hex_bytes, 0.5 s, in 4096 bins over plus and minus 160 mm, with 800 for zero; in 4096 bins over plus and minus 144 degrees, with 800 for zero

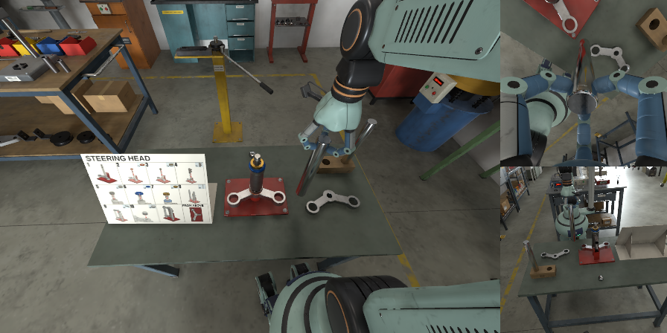R 184 346 314, 1 100 0, 99 -1 16, 28, tips 0 -24 132, 20 10 132, -18 11 132. Base. Camera 734, 0 81 59, 100 0 0

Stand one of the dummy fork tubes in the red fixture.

7DF27E7687FE7FF80EE808008008008008008007F47F3801800800800
